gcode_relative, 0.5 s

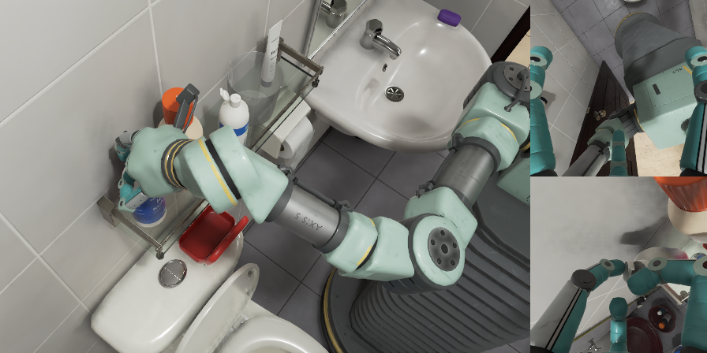R 517 -610 1311, 0 -72 -69, 0 69 -72, 10, tips 0 0 146, 16 9 109, -17 10 108. L 307 88 1505, 0 0 -100, 0 -100 0, 142, tips 0 82 147, 71 -41 147, -71 -41 147. Camera 726 -290 1955, -42 -20 -88, -59 80 10

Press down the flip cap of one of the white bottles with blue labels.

T1 G91 G1 X-4.6 Y8.5 Z-11.5 A0.0 B0.0 C0.0 S9.4
T2 G91 G1 X-0.1 Y0.9 Z0.0
